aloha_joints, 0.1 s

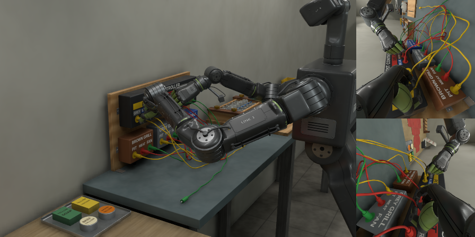R joints 63 18 -52 83 55 -55 -57, 638 0 202, 74 1 -67, -1 100 1, 0, tips 21 36 104, 22 54 107, 7 44 64, -10 41 57, -22 41 52. L joints 57 40 -39 83 80 -58 -84, 642 207 200, 74 0 -67, 0 100 1, 0, tips 20 -35 105, 19 -54 106, 7 -44 64, -10 -41 57, -21 -41 52. Torso joints 468. Base. Camera -275 1438 653, 50 -82 -28, -85 -52 0
[0.994, 0.698, -0.686, 1.444, 1.391, -1.014, -1.458, 0.00, 0.020, -0.035, 0.105, 0.019, -0.054, 0.106, 0.007, -0.044, 0.064, -0.010, -0.041, 0.057, -0.021, -0.041, 0.052, 1.100, 0.317, -0.902, 1.443, 0.962, -0.960, -1.000, 0.00, 0.021, 0.036, 0.104, 0.022, 0.054, 0.107, 0.007, 0.044, 0.064, -0.010, 0.041, 0.057, -0.022, 0.041, 0.052, 0.468, 0.000, 0.000, 0.000]

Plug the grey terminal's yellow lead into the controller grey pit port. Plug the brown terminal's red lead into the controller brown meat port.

[1.010, 0.680, -0.686, 1.398, 1.393, -1.010, -1.484, 0.00, 0.018, -0.042, 0.103, 0.020, -0.048, 0.104, 0.007, -0.045, 0.063, -0.010, -0.041, 0.057, -0.021, -0.041, 0.051, 1.098, 0.319, -0.899, 1.440, 0.956, -0.955, -1.002, 0.00, 0.018, 0.040, 0.103, 0.020, 0.049, 0.105, 0.007, 0.044, 0.066, -0.010, 0.042, 0.058, -0.021, 0.040, 0.052, 0.468, 0.000, 0.000, 0.000]
